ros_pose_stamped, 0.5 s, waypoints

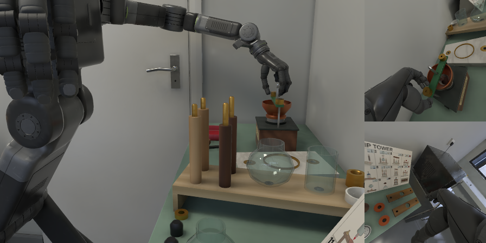R 287 -500 348, 0 0 -100, 50 -87 0, 96, tips 15 -12 123, 21 106 124, 4 106 125, -13 107 122, -28 104 102. L 586 342 185, 5 0 -100, -80 60 -4, 30, tips 15 -24 124, 24 -70 125, 6 -69 125, -10 -41 66, -21 -39 60. Base. Camera 440 -759 377, -15 95 -26, 99 15 -3
right_pose: {position: {x: 0.2875, y: -0.4998, z: 0.3475}, orientation: {x: -0.966, y: -0.260, z: 0.001, w: 0.002}}
right_gripper: {position: 0.0960}
right_thumb: {thumb_x: 0.0150, thumb_y: -0.0120, thumb_z: 0.1231}
right_index: {index_x: 0.0211, index_y: 0.1056, index_z: 0.1242}
right_middle: {middle_x: 0.0040, middle_y: 0.1063, middle_z: 0.1253}
right_ring: {ring_x: -0.0125, ring_y: 0.1067, ring_z: 0.1216}
right_little: {little_x: -0.0281, little_y: 0.1044, little_z: 0.1022}
left_pose: {position: {x: 0.5862, y: 0.3421, z: 0.1848}, orientation: {x: -0.447, y: 0.894, z: -0.011, w: 0.022}}
left_gripper: {position: 0.0304}
left_thumb: {thumb_x: 0.0147, thumb_y: -0.0241, thumb_z: 0.1238}
left_index: {index_x: 0.0240, index_y: -0.0696, index_z: 0.1254}
left_middle: {middle_x: 0.0062, middle_y: -0.0695, middle_z: 0.1252}
left_ring: {ring_x: -0.0099, ring_y: -0.0407, ring_z: 0.0662}
left_little: {little_x: -0.0211, little_y: -0.0388, little_z: 0.0597}
base: {forward: 0.0000, left: 0.0000, turn_left: 0.000}

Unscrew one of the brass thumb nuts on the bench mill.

right_pose: {position: {x: 0.2883, y: -0.5000, z: 0.3484}, orientation: {x: -0.966, y: -0.260, z: 0.001, w: 0.002}}
left_pose: {position: {x: 0.5871, y: 0.3433, z: 0.1857}, orientation: {x: -0.103, y: 0.994, z: -0.019, w: 0.015}}
left_gripper: {position: 0.0256}
left_thumb: {thumb_x: 0.0147, thumb_y: -0.0281, thumb_z: 0.1238}
left_index: {index_x: 0.0240, index_y: -0.0646, index_z: 0.1254}
left_middle: {middle_x: 0.0062, middle_y: -0.0645, middle_z: 0.1252}
left_ring: {ring_x: -0.0099, ring_y: -0.0409, ring_z: 0.0656}
left_little: {little_x: -0.0208, little_y: -0.0387, little_z: 0.0597}
